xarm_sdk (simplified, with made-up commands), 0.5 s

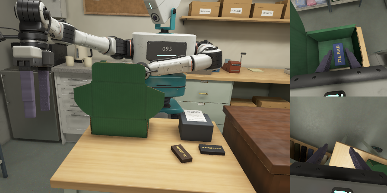R 597 -469 192, 21 0 -98, -98 5 -21, 84. L 337 -271 25, -10 -46 -88, -98 21 0, 50. Base. Camera 1144 -256 417, -93 14 -32, 14 99 3
right.set_servo_cartesian([596.6, -469.4, 192.4, -168.1, 0.8, -92.5])
right.set_gripper_position(560)
left.set_servo_cartesian([337.0, -271.1, 25.2, 179.9, -28.0, -102.0])
left.set_gripper_position(333)
base.move(0.0, 0.0, 0.0)

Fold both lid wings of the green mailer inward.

right.set_servo_cartesian([596.5, -469.4, 192.5, -168.1, 0.8, -92.5])
left.set_servo_cartesian([337.0, -260.0, 120.3, 179.9, -28.1, -102.0])
